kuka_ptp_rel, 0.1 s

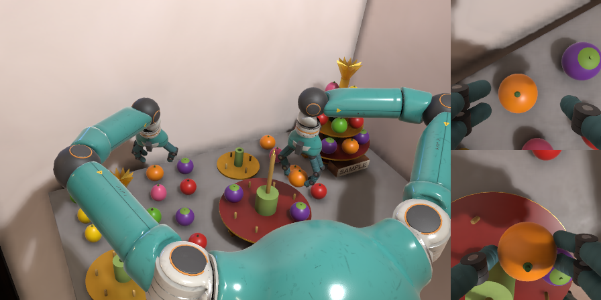R joints 126 72 -87 114 -74 84 25, 462 -167 150, 0 0 -100, -73 -68 0, 46, tips 0 -32 145, 12 32 147, -12 31 146. L joints 115 59 -89 76 -86 60 -69, 693 185 92, 34 -14 -93, -38 -93 0, 62, tips 0 40 145, 12 -39 147, -12 -39 147. Torso joints 386. Base. Camera -392 331 967, 75 -25 -61, -27 -96 6

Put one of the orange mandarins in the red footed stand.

R: GRIP(30.6)
L: PTP_REL {A1 -0.02, A2 -0.07, A3 0.03, A4 -0.28, A5 0.11, A6 0.02, A7 -0.25}
L: GRIP(62.7)
